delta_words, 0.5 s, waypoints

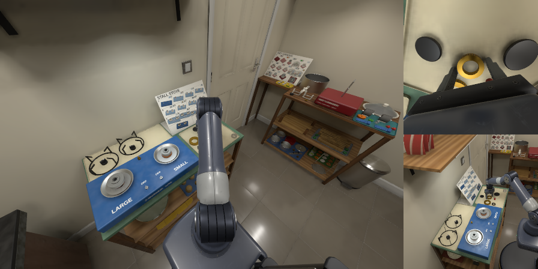R 17 711 710, 0 100 0, 100 0 -3, 70. Base. Camera 729, 0 71 71, 100 0 0

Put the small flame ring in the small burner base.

R left 1 up 1 cw 1 close 23 B500500500
